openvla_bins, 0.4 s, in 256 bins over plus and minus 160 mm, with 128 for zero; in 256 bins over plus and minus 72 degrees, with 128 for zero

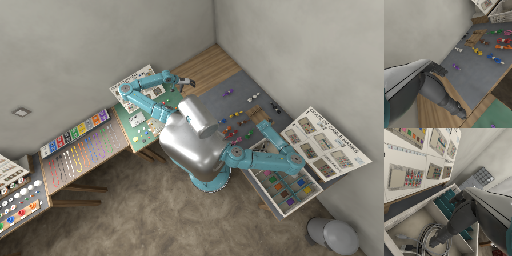R 579 121 1241, 25 42 87, 68 56 -47, 71, tips 16 -12 123, 16 103 125, 6 43 74. L -35 -304 1384, 18 37 91, -92 38 3, 96, tips 15 12 123, 21 -106 124, 4 -106 125. Base. Camera 1450, -17 -37 -91

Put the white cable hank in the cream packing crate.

128 128 128 128 128 128 189 128 128 128 128 128 128 128 128 128 128 128 128 128 128 128 255 128 128 128 128 128 128 128 128 128 148 140 152
